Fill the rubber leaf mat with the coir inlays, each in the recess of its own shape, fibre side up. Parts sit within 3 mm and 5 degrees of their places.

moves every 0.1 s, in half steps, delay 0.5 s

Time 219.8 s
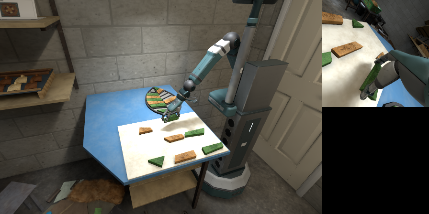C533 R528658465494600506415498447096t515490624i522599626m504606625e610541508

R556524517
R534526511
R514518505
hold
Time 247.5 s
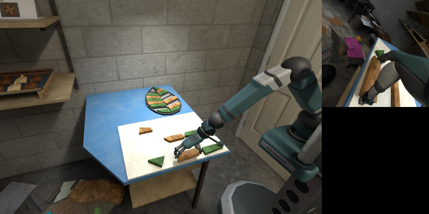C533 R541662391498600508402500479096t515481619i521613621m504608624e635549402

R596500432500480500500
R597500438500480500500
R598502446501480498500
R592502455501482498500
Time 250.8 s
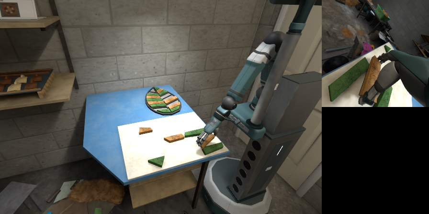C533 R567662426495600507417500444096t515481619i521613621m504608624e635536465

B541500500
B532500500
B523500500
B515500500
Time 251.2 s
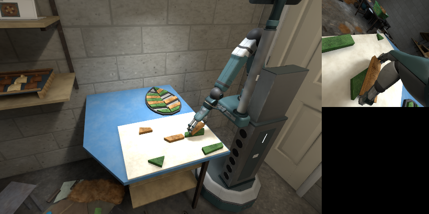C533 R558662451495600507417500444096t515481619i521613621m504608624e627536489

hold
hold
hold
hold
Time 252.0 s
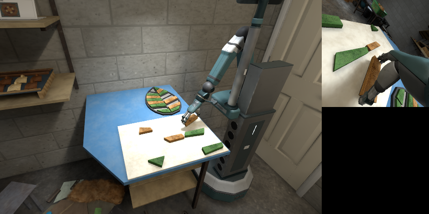C533 R553662466495600507417500444096t515481619i521613621m504608624e622536504

R505514493497500501500
R506518492
R505514493
R502508497
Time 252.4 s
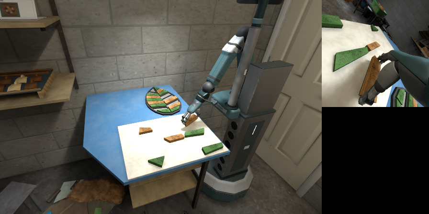C533 R553662466495600507417500444096t515481619i521613621m504608624e622536504

Ri500492503m499497500
hold
hold
R502512501
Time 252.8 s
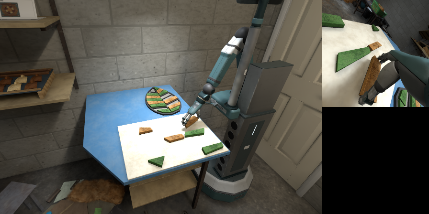C533 R554665465495600506417499444096t515481619i521613621m504608624e619537502

R502522501499500502500
R500526500
R500522500t501504502i500494503m500498501
R502514501t499501501i500498501m500499500
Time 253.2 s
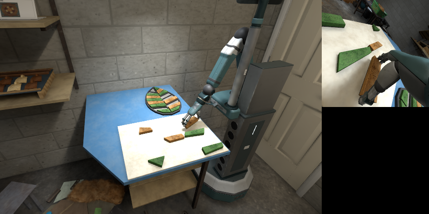C533 R554665464495600506417499444096t515481619i521613621m504608624e619537502

Rt500499499i500501499m500501499
Rt503497498i500503498m500503498
Rt501496497i500504497m500504497
hold
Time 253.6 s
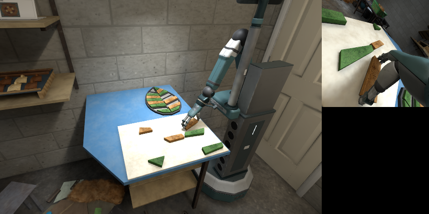C533 R554670464494600506417498444096t515481619i521614620m504608624e615540500

Rt498500499m500505497
Rt499501500i500500499m500505498
R500498500t499500501i500499500
R500484500
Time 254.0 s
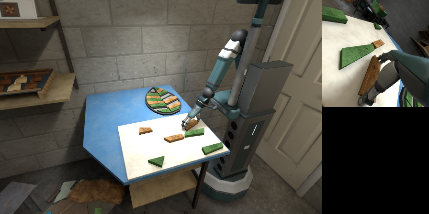C533 R554671465494600506417498444096t517478617i522617619m504611622e615540500

R498470499m501501500
R500464500
R500468500
R500480500
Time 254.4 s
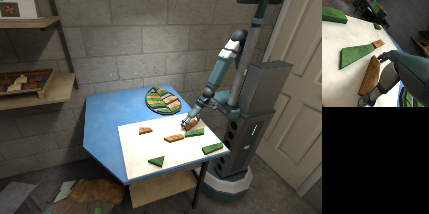C533 R554670465494600506417498444096t515477617i522617617m504616619e615540500

hold
hold
hold
B498500500
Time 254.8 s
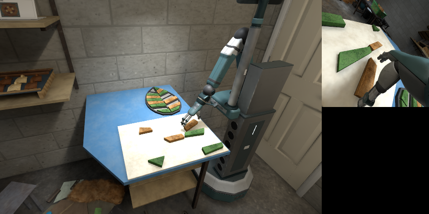C533 R554664464494600506417498444096t515476617i522617617m504617619e620537503

B492500500
B483500500
R501500498 B473500500
B465500500
B457500500
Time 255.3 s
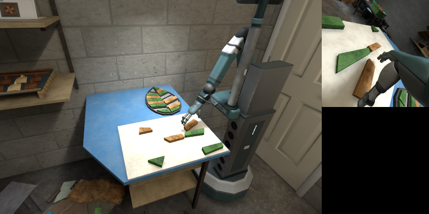C533 R554663464494600506417498444096t515476617i522617617m504617619e621537503

B450500500
B443500499
B437500499
B433500499
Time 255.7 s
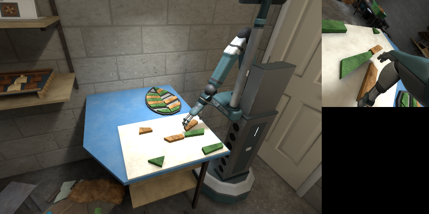C533 R557663457494600506417498444096t515476617i522617617m504617619e624537493

B431500500
B429500500
B427500500
B428500499
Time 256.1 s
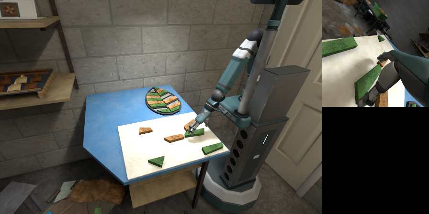C533 R564663436494600506417498444096t515476617i522617617m504617619e632537471

B429500499
B433500500
B437500500
B442500500
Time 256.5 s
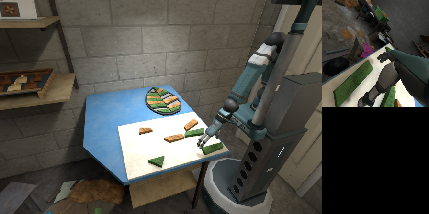C533 R573663409494600506417498444096t515476617i522617617m504617619e641537443

B447500499
B454500500
B463500500
B471500500
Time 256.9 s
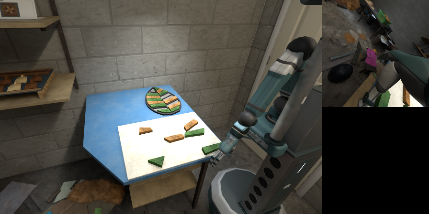C533 R582663381494600506417498444096t515476617i522617617m504617619e650537416

B480500500
B489500500
hold
hold
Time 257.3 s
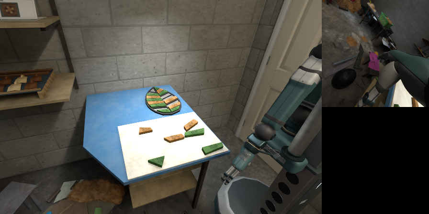C533 R589663361494600506417498444096t515476617i522617617m504617619e656537398

hold
hold
R480500518500508500500t500504502i500494504m500494504
R457498541498516499500t500513506i500488507m500488506
